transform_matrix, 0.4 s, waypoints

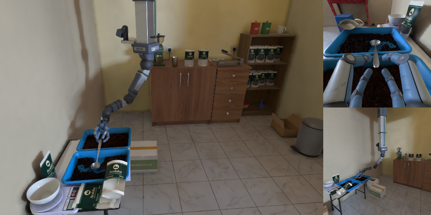R 24 607 92, -46 82 -35, 74 13 -66, 40, tips 0 -28 147, 28 0 146, 0 28 147, -28 0 147. Base. Camera -932 1476 912, 42 -80 -42, -88 -47 0
matrix: 0.492 0.741 -0.458 0.024 0.563 0.131 0.816 0.607 0.664 -0.659 -0.353 0.092; gripper: 0.040; thumb: 0.000 -0.028 0.147; index: 0.028 0.000 0.146; middle: 0.000 0.028 0.147; ring: -0.028 0.000 0.147
base: 0.000 0.000 0.000

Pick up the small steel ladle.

matrix: 0.471 0.733 -0.490 0.012 0.586 0.155 0.795 0.625 0.659 -0.662 -0.357 0.082; thumb: 0.000 -0.029 0.147; middle: 0.000 0.029 0.147
